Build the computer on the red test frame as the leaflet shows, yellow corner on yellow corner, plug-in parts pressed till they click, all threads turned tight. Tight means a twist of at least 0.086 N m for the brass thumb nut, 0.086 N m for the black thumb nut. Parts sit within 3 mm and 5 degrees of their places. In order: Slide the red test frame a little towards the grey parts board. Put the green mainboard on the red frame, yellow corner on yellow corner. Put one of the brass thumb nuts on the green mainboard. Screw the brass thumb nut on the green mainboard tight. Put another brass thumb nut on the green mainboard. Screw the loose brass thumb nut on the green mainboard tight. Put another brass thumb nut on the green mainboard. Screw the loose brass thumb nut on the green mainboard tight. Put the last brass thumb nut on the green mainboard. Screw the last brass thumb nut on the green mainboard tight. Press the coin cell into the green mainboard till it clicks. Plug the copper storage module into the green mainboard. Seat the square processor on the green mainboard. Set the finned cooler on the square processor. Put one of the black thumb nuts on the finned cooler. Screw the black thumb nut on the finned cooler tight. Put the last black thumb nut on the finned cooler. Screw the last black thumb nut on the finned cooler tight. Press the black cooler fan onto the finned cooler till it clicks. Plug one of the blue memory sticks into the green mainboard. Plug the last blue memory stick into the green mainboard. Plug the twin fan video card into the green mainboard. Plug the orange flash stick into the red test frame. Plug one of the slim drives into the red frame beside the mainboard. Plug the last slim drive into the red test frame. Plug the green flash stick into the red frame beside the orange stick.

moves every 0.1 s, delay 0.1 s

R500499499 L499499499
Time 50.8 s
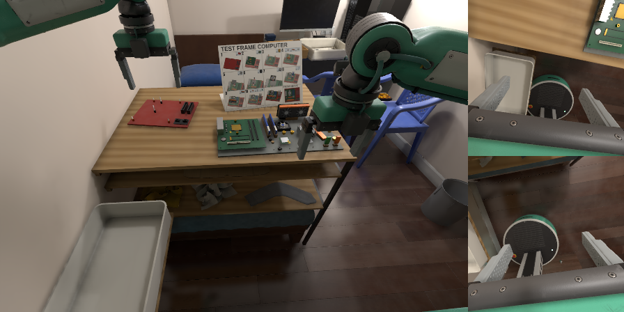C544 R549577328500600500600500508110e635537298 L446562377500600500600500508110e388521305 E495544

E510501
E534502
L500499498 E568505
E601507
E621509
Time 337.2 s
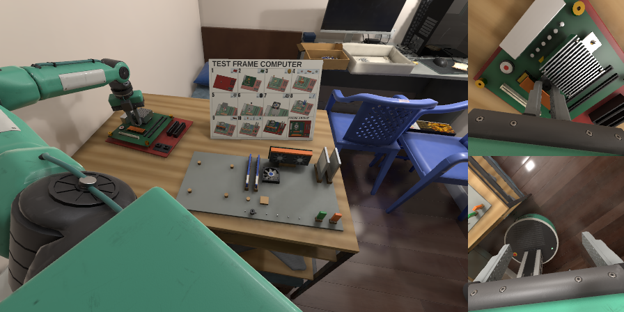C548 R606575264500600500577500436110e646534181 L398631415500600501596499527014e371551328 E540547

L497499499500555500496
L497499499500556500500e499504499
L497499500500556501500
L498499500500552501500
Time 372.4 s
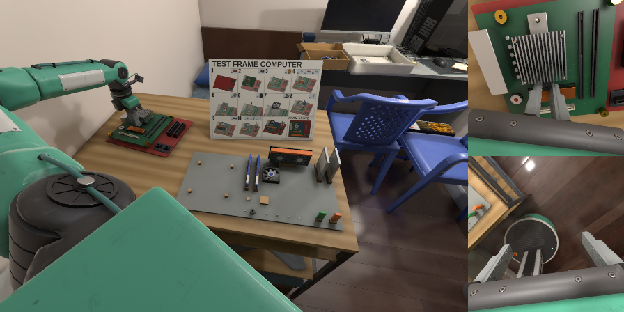C548 R606575264500600500577500436110e646534181 L397632415501600500580500440014e371551328 E540547

hold
L501498499501500500510
L500498499501500500504
L500499499500500500500
hold
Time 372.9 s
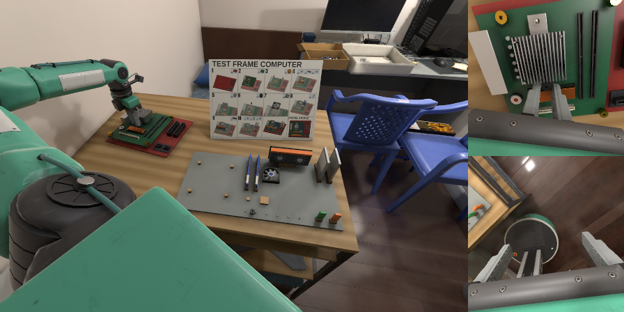C548 R606575264500600500577500436110e646534181 L397632415501600501580500440018e371551328 E540547

hold
L500498498500488500500
L501498497500470500500
L502498497500459500500
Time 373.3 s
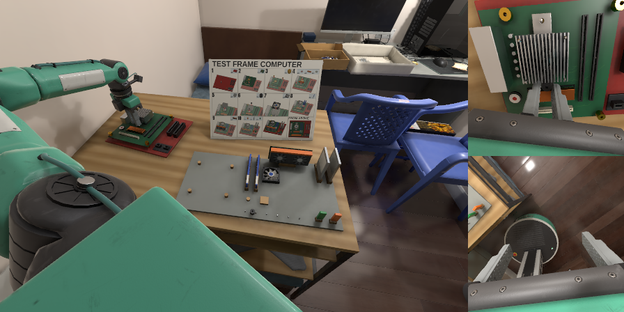C548 R606575264500600500577500436110e646534181 L397632415501600500587500450018e371551328 E540547

L502499498500457500500
L502499499500458500500
L502499499500459500500
L501498499501469500500
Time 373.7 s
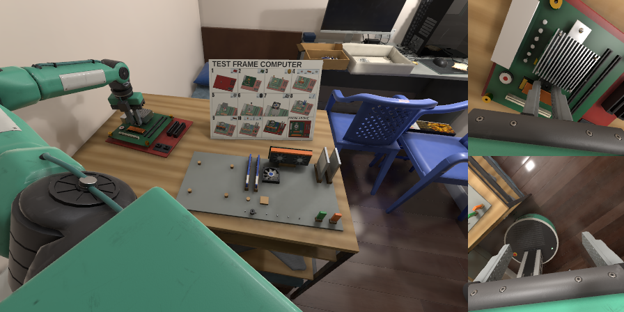C548 R606575264500600500577500436110e646534181 L398632415501600500600499510018e372551328 E540547

L501498499501485500500
hold
hold
L500499498500501500482
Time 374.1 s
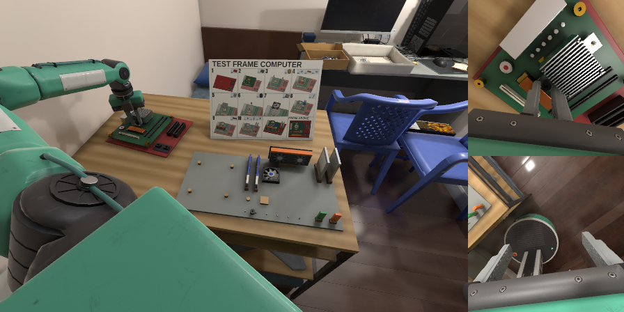C548 R606575264500600500577500436110e646534181 L398632415500600501595499530018e372551328 E540547

hold
L500499498500503500500
L500499498500507500500
L500499498500512500500
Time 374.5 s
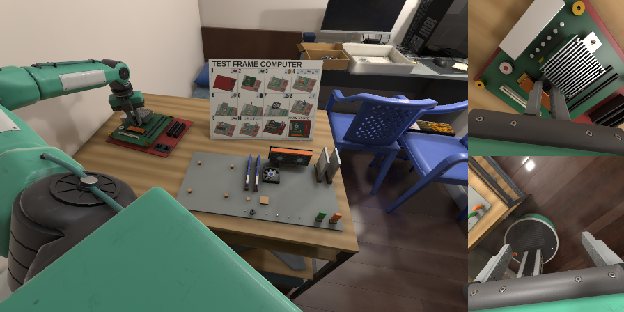C548 R606575264500600500577500436110e646534181 L398632415500600501596499527014e371551328 E540547

L500499498500514500500
L500499498500514500500
L500499498500514500500
L499499498500514500500
